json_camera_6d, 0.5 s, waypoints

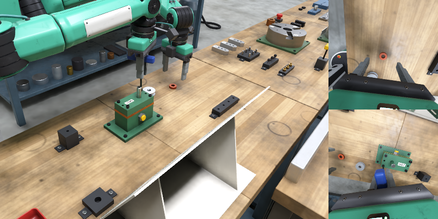R -69 -113 870, -8 81 58, -30 53 -79, 17. L 38 -141 1083, -7 81 58, 75 43 -51, 80. Camera 580, 7 -81 -58
{"right": {"position": [-0.069, -0.113, 0.870], "rotation": [0.952, 0.230, -0.200, -0.295, 0.535, -0.792], "gripper": 0.017}, "left": {"position": [0.038, -0.141, 1.083], "rotation": [0.659, -0.398, 0.638, 0.749, 0.427, -0.506], "gripper": 0.080}}

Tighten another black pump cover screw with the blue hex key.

{"right": {"position": [-0.068, -0.111, 0.870], "rotation": [0.188, 0.581, -0.792, -0.979, 0.051, -0.195], "gripper": 0.000}, "left": {"position": [0.038, -0.141, 1.083], "rotation": [0.659, -0.398, 0.638, 0.749, 0.428, -0.506], "gripper": 0.080}}
